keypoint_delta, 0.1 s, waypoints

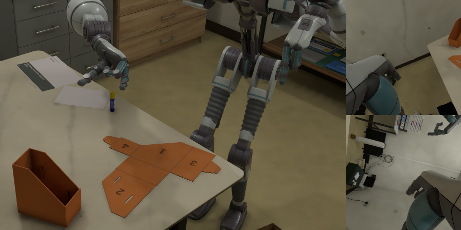R -167 783 1420, -30 30 -91, 92 -15 -35, 85, tips 21 -14 152, 22 129 153, 8 54 93. L 398 684 1389, 0 100 0, 49 0 87, 85, tips 22 14 152, 22 -129 153, 9 -54 93. Base. Camera 1153, 3 53 85, 100 -6 0

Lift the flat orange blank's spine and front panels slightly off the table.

R475517513521600570512586536t500500500i501500500m500500500 L500499500503500505499500497t500500500i501500500m500499501 B499500500
